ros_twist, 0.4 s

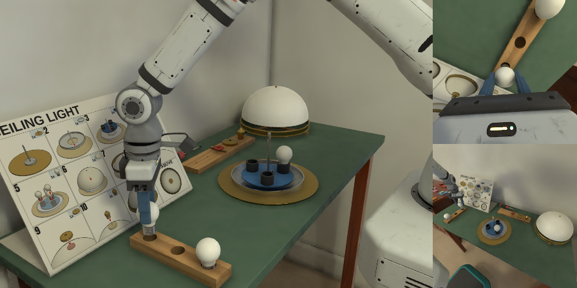R 541 317 86, 0 1 -100, -64 77 1, 42. Base. Camera -10 744 497, 61 -70 -37, -76 -65 -1

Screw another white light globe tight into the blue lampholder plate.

twist: {linear: {x: 0.015, y: -0.176, z: 0.057}, angular: {x: 0.00, y: -0.01, z: 0.75}}
gripper: {position: 0.039}
cmd_vel: {linear: {x: 0.000, y: 0.000}, angular: {z: 0.000}}
